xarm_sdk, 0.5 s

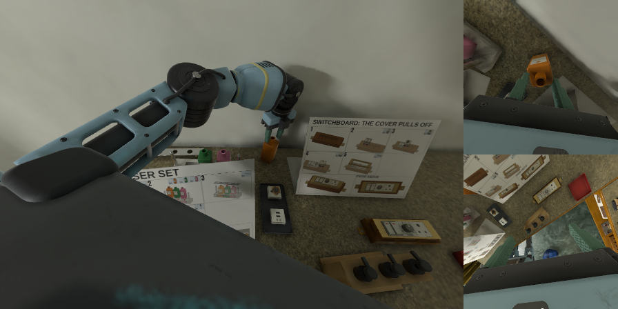R 438 -358 498, 0 0 -100, 0 -100 0, 110. L 630 76 140, -1 0 -100, 76 -65 -1, 46. Base. Head 25 50. Camera 142 32 583, 58 27 -77, 42 -91 0
right.set_servo_cartesian([438.3, -358.0, 498.3, -180.0, -0.1, -0.1])
right.set_gripper_position(850)
left.set_servo_cartesian([630.2, 75.6, 140.2, -179.4, 0.2, 49.7])
left.set_gripper_position(356)
base.move(0.0, 0.0, 0.0)
head.move(25.0, 50.1)

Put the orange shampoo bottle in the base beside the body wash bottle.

right.set_servo_cartesian([437.9, -357.8, 498.2, -180.0, -0.1, -0.1])
left.set_servo_cartesian([630.5, 75.7, 130.4, -179.5, 0.2, 49.8])
